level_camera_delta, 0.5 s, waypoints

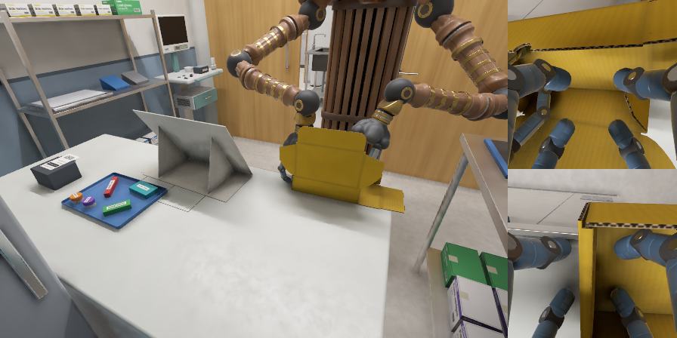R 150 527 810, -4 100 2, 38 3 -93, 66, tips 0 -43 179, 43 0 179, 0 43 179, -43 0 179. L 306 463 748, -47 87 -16, 87 49 10, 65, tips 0 43 179, 43 0 179, 0 -42 178, -42 -2 179. Base. Camera 549, -2 52 86, 100 4 0

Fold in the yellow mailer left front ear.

R500519500502501505515t500500500i504509503m505515505r500500500 L572469513523562515501t500501500i500500500m500500500r499501500 B500500500
